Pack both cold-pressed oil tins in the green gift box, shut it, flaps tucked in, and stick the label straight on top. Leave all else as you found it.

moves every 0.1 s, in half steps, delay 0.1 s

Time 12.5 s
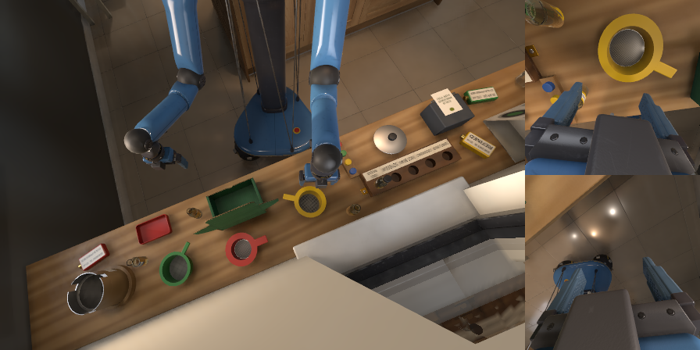C572 R388714327500600500400500501094e415679399 L524708305500600500400500501094e531670382

hold
R500494500 L500494500
R500480500e500482500 L500480500e500482500
R500464500e500464500 L500464500e500464500
R500452500e500456500 L500452500e500456500
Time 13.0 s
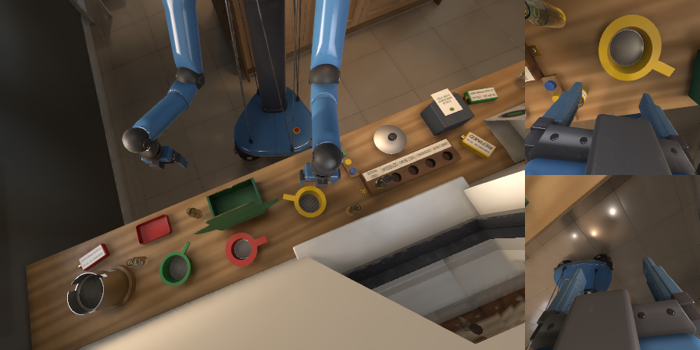C572 R388710327500600500400500501094e415675399 L524704304500600500400500501094e531666381

R501450502e499458498 L500450503e499458498
R501452502e499460498 L500452503e500460500
R500460500e500460500 L500460500e500460500
R500466500e501460502 L500468500e501460502
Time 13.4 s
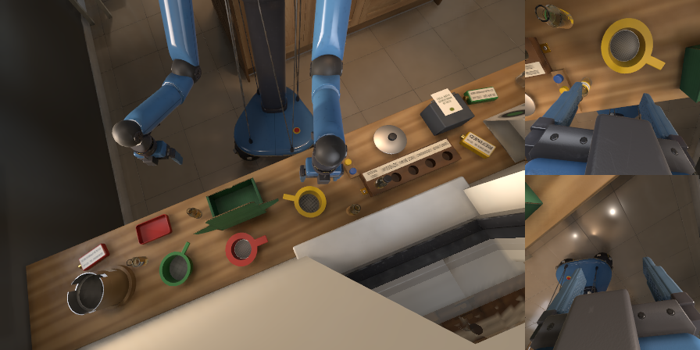C572 R388700327500600500400500501094e415666399 L523694305500600500400500501094e531657381

R500476500e501464504 L500476500e500464503
hold
hold
hold
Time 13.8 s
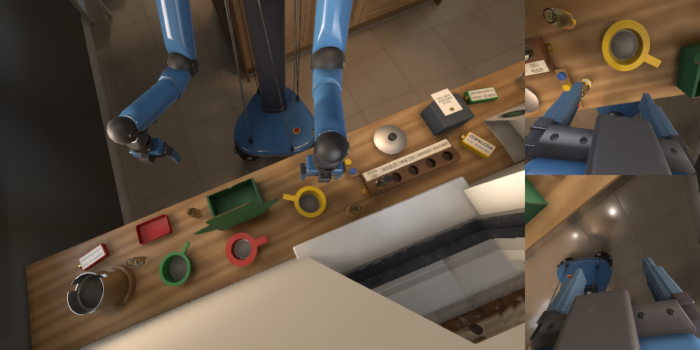C572 R388697328500600500400500501094e415661399 L523691305500600500400500501094e531652382

hold
hold
R527498517492496499500 L505502531493504500500
R557498535484494499500 L510506562484506502500
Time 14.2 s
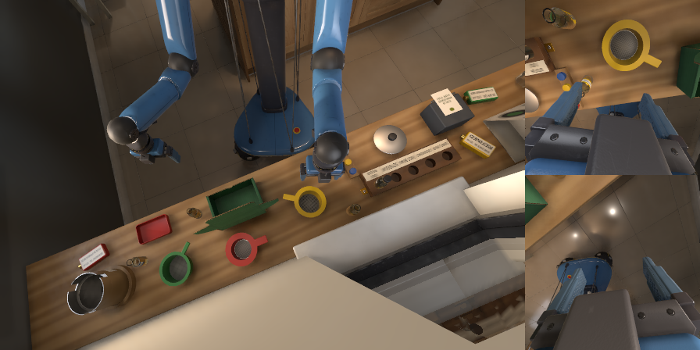C572 R390697328500600498400500500094e416662402 L524691307500600498400500502094e531655385

R578496550477492499500 L516508587478508504500
R587494556474490499500 L517506599475510503500
R591496558474490499500 L518510603474510501500
R590498553475490496500 L518512600474510501500
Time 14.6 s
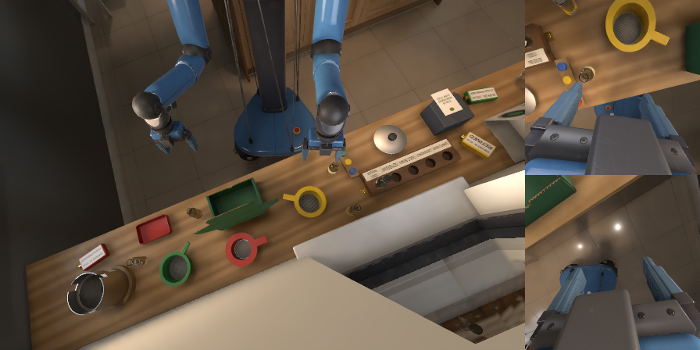C572 R406696338501598482400500494094e423668417 L527693324498598482400499508094e534665404

R590498553475490496500 L517512599475510503500
R587498553476490498500 L515510596475510503500
R580498546478490496500 L511508588478510501500
R565498539480492497500 L511506573483508500500
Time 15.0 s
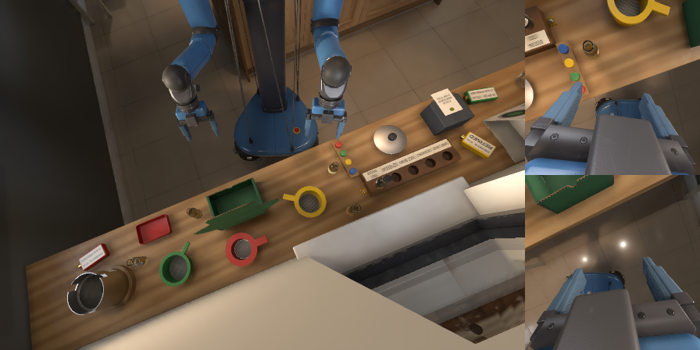C572 R428696351506593463401500485094e429670448 L530695348493592462401500517094e537670444

R536498523489496498500 L506502540490504503500
L501502512
hold
L499502496502500499500
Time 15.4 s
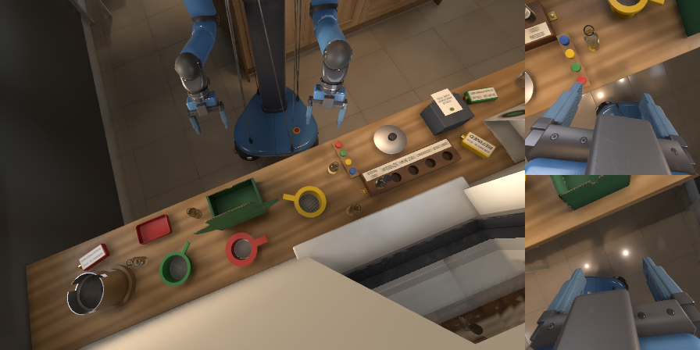C572 R432695354507590458401500484094e429669454 L531696353492590458402500519094e536668453

hold
hold
B501495503
B504487509
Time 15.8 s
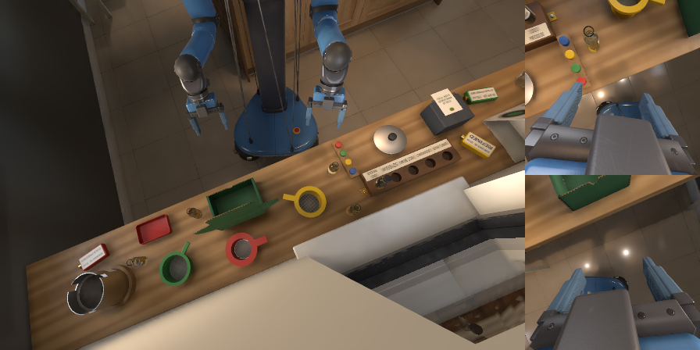C572 R432695354507591458401500483094e428669454 L531696353492590458402500518094e536669453

B507478515
B510470520
B513461525
R496502498 B516454530
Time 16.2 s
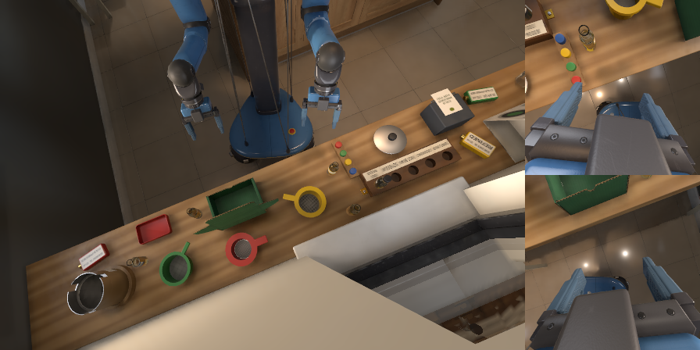C572 R426695347509591459403500478094e415669446 L524696352494590458401500513094e523669452

B518448535
L499500498 B519444538
B520440541
B522437542
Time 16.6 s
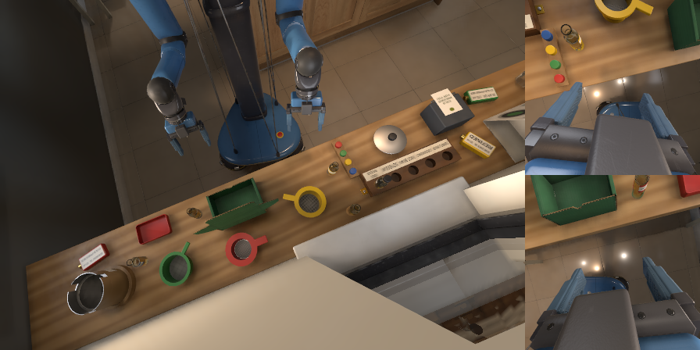C572 R414695332514591460406500467094e393669430 L512696349499590457400500501094e499669448

B523435543
B523436543
B522437543
B521440541
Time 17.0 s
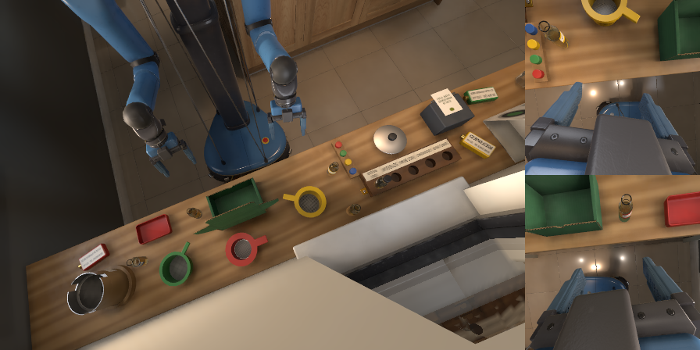C572 R402696314519591462411500454094e369669408 L497696343505591458401500488094e472669440

B519444538
B517449535
B515455530
B513461526
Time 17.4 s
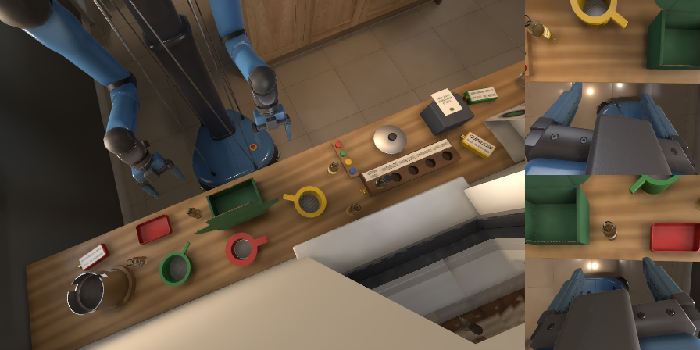C572 R396696299523591465416500446094e355669392 L487696338509591459402500478094e455669433

B510469520
B507478515
B504488509
hold
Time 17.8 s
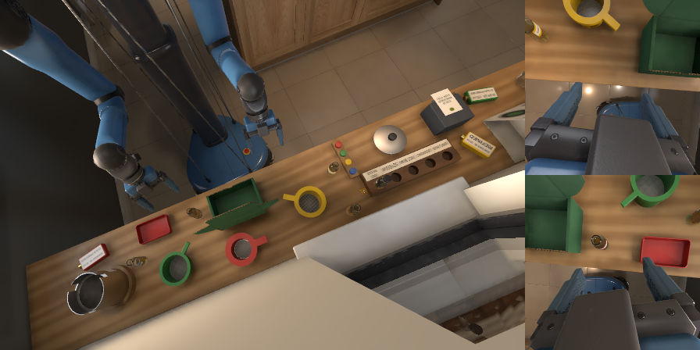C572 R392696290525591466419500441094e345669378 L481696333512591459404500473094e442669426

hold
hold
hold
hold
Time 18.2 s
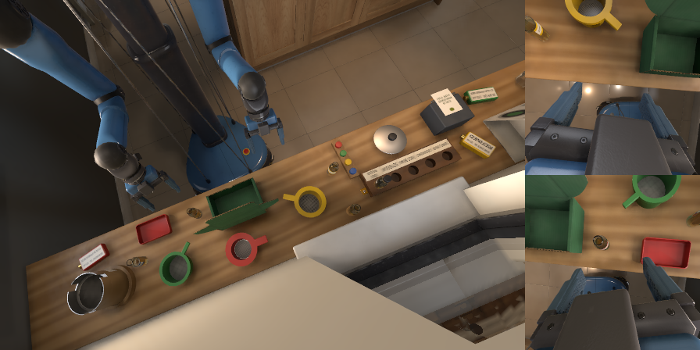C572 R394695291525591466419500441094e345669378 L482696335511590459404500473094e442669426

R470504482501486504500
R441506469501470509496
R424508459503462510500
R413510454503456515493
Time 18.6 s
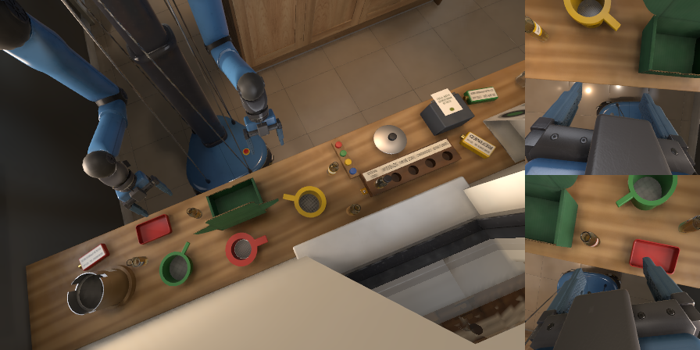C572 R382697285526592472432497427090e350669375 L482696334512591459404500473094e442669426

R406510452502454516500
R404510449502454516500
R404510449502454516500
R404510449503454518495
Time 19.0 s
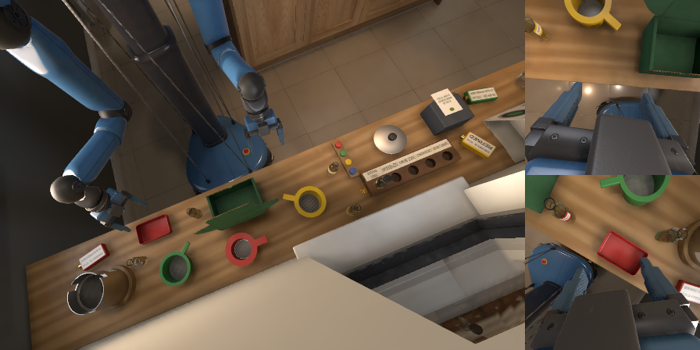C572 R364699275524595481458493410087e353670364 L482696334512591459404500473094e442669426

R402510450503454518500
R402510450502452516497
R405510450502452516500
R404510449503454518500
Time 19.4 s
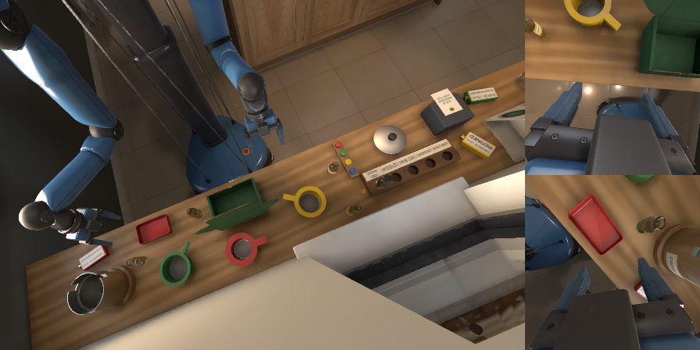C572 R341702263518598491498491400079e348668342 L482696334512591459404500473094e442669426

R401508448503454518500
R401508448502454516495
R404508449502454516500
R405508447502454516500
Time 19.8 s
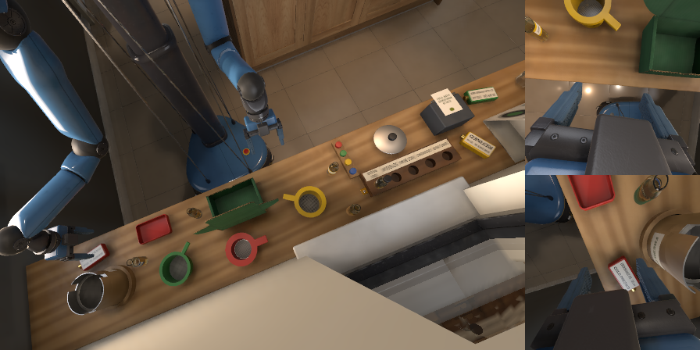C572 R322703253510599497529495404074e342664330 L482696334512591459404500473094e442669426

R414508453502458516500
R429506463501466514500
R459502478499480508500
hold
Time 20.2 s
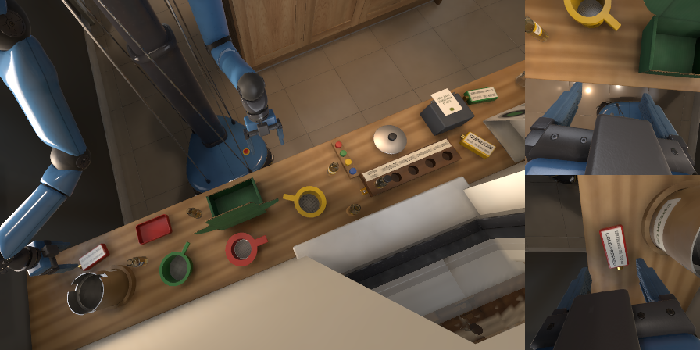C572 R304705244501600500556500417074e334656317 L482696334512591459404500473094e442669426

hold
hold
hold
hold
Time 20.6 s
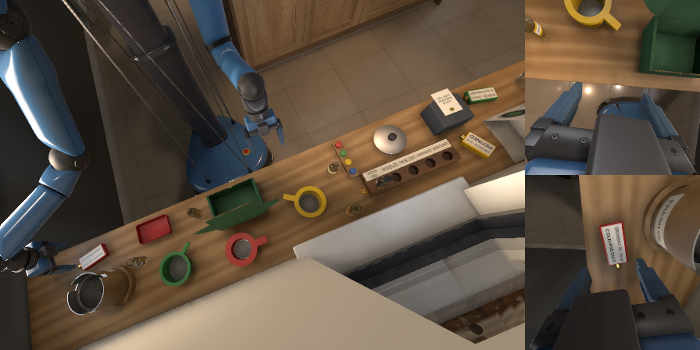C572 R304705244500600500556500417074e334656317 L482696334512591459404500473094e442669426

hold
R502500499
R502500499
hold
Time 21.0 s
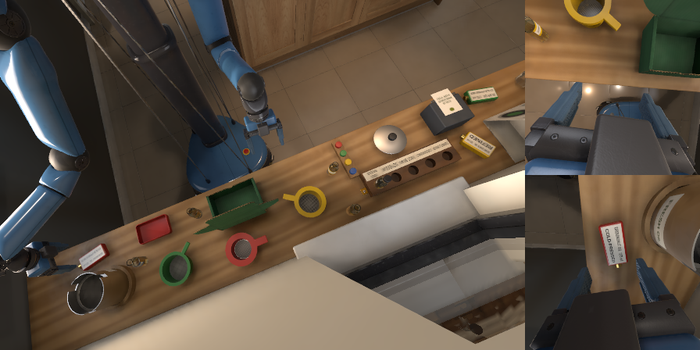C572 R305705244500600500556500417074e334656317 L482696334512591459404500473094e442669426

hold
R504526499
R510556497501500502500
R510574497
R506578495500498500500
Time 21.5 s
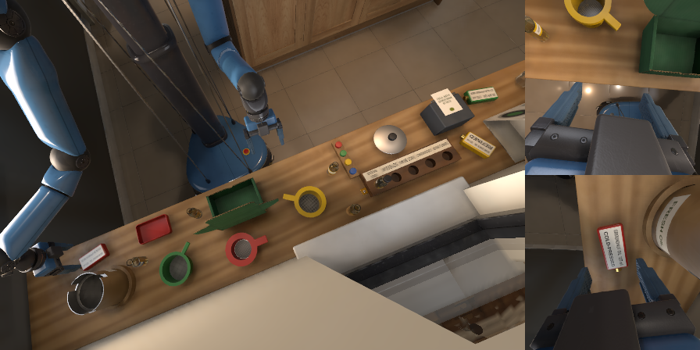C572 R306713243500600500556501417074e335656317 L482696334512591459404500473094e442669426

R503574498
R502566499
R501554502
R501540502
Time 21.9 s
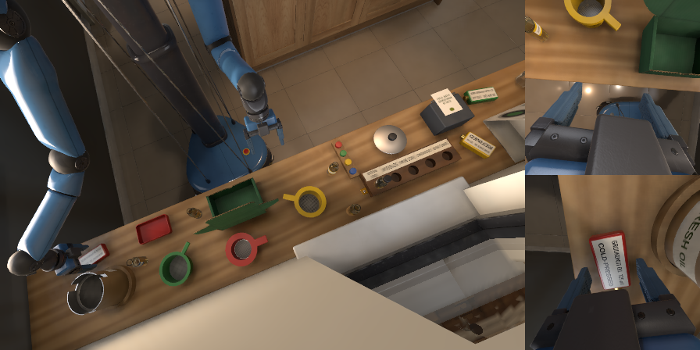C572 R307728243500600501557501418074e335655316 L482696334512591459404500473094e442669426

R500520500
hold
hold
R500500500500500500464
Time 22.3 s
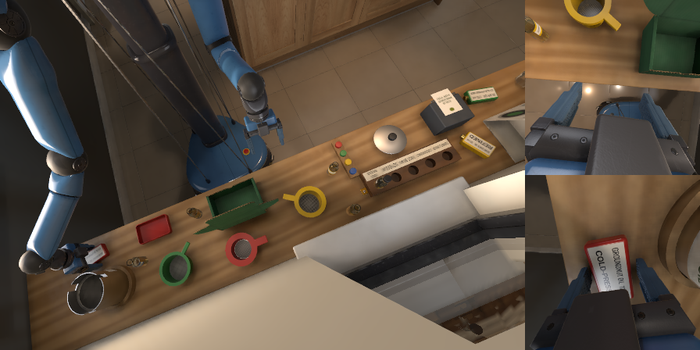C572 R307733243500600500557500418074e334655315 L482696334512591459404500473094e442669426

R500500500
hold
hold
hold
hold
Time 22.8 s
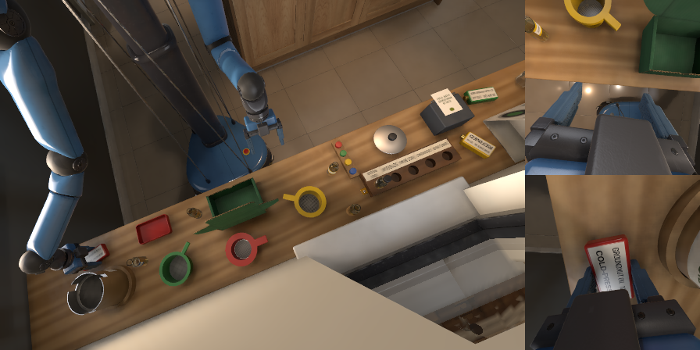C572 R307733243500600500557500418056e334655315 L482696334512591459404500473094e442669426

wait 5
R500498503
hold
hold
hold
R500468497
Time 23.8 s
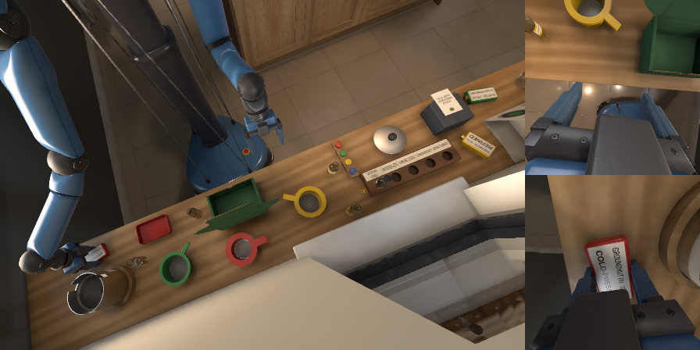C572 R307733243500600500557500418056e335655315 L482696334512591459404500473094e442669426

R501438494
R500418497
R501410502500502500500
R506408505499504498500
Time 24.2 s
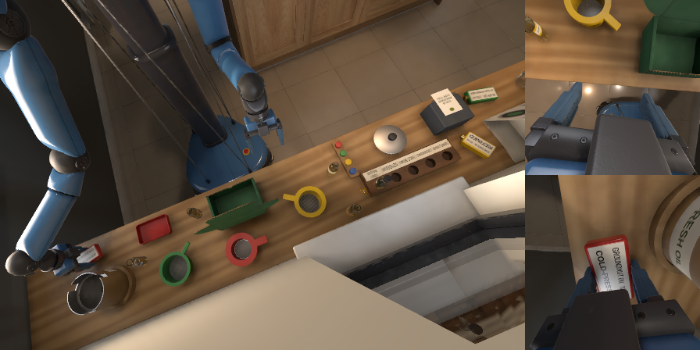C572 R307720242500600500557500417056e335656317 L482696334512591459404500473094e442669426

R517412510500508497500
R542432524500520493500
R568456537499534488500
R584476545499542486500
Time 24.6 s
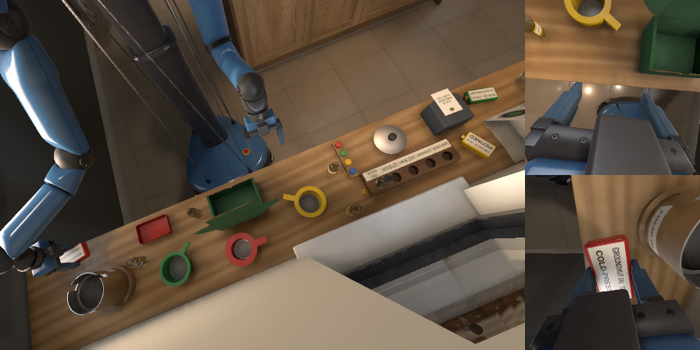C572 R313703246503600498547497412056e339660322 L482696334512591459404500473094e442669426

R591488551499544486500
R592494552498546484500
R593494551498546484500
R592494549498546484500
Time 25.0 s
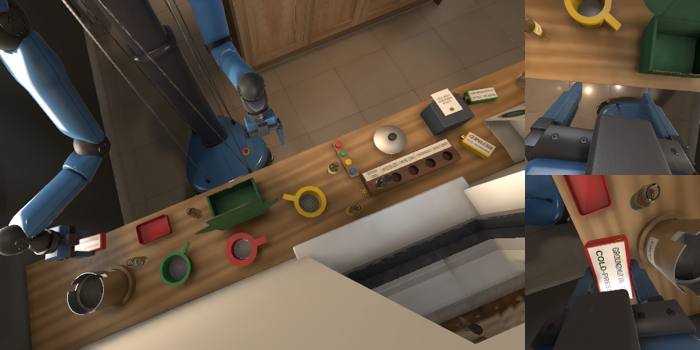C572 R333700257513599494514492401056e346666336 L482696334512591459404500473094e442669426

R592494549498546484500
R592494549498546484500
R592494549498546484500
R591494551498546484500
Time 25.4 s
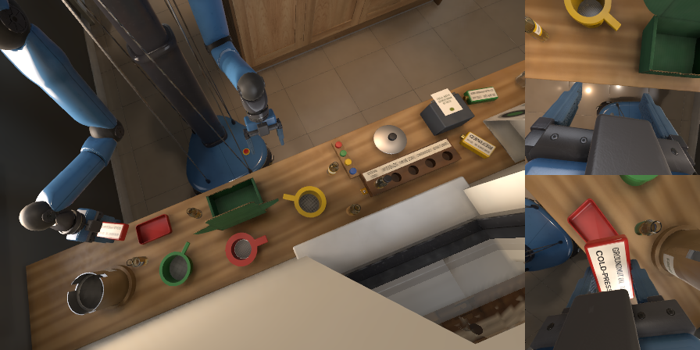C572 R350699266519597488483491402056e350669348 L482696334512591459404500473094e442669426

R589494549498546484500
R589494549498546484500
R589494549497544485500
R589494549497544485500
